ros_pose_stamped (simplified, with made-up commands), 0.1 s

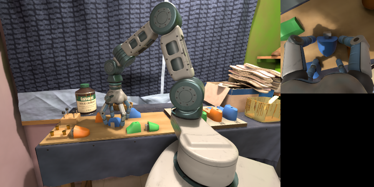R 477 -117 30, -1 0 -100, 92 -39 0, 98, tips 0 -59 157, 58 0 158, 0 59 158, -58 0 158. Base. Camera 55 339 324, 51 -82 -25, -85 -53 1
pose: {position: {x: 0.4768, y: -0.1171, z: 0.0295}, orientation: {x: -0.835, y: -0.551, z: 0.003, w: 0.000}}
gripper: {position: 0.0985}
thumb: {thumb_x: 0.0000, thumb_y: -0.0588, thumb_z: 0.1573}
index: {index_x: 0.0585, index_y: 0.0000, index_z: 0.1577}
middle: {middle_x: 0.0000, middle_y: 0.0587, middle_z: 0.1576}
ring: {ring_x: -0.0584, ring_y: 0.0000, ring_z: 0.1575}
base: {forward: 0.0000, left: 0.0000, turn_left: 0.000}

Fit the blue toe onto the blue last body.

pose: {position: {x: 0.4774, y: -0.1187, z: 0.0279}, orientation: {x: -0.835, y: -0.551, z: 0.003, w: 0.000}}
gripper: {position: 0.0861}
thumb: {thumb_x: 0.0000, thumb_y: -0.0499, thumb_z: 0.1573}
index: {index_x: 0.0496, index_y: 0.0000, index_z: 0.1577}
middle: {middle_x: 0.0000, middle_y: 0.0497, middle_z: 0.1576}
ring: {ring_x: -0.0494, ring_y: 0.0000, ring_z: 0.1575}
base: {forward: 0.0002, left: 0.0000, turn_left: 0.000}
